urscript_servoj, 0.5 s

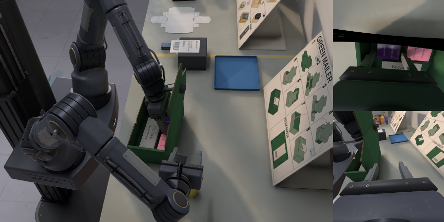R joints 1 38 -29 77 59 99 -126, 517 -194 145, -1 94 -34, 100 1 0, 58. L joints -44 31 -9 109 -26 45 54, 405 7 34, 20 0 -98, 1 -100 0, 75. Torso joints 395. Base. Camera 656 -811 1039, -19 64 -74, 97 22 -6
servoj([0.0186, 0.6569, -0.5043, 1.3478, 1.0372, 1.7293, -2.1994]) # right
rq_move(120) # right
servoj([-0.7765, 0.5366, -0.1622, 1.9102, -0.4598, 0.7891, 0.9489]) # left
rq_move(82) # left
set_torso([0.395])
set_base([0.000, 0.000, 0.0000])

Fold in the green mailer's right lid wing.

servoj([0.0188, 0.6575, -0.5041, 1.3469, 1.0374, 1.7296, -2.1990]) # right
servoj([-0.7846, 0.3864, -0.0468, 1.8414, -0.3951, 1.0377, 0.6424]) # left
rq_move(163) # left
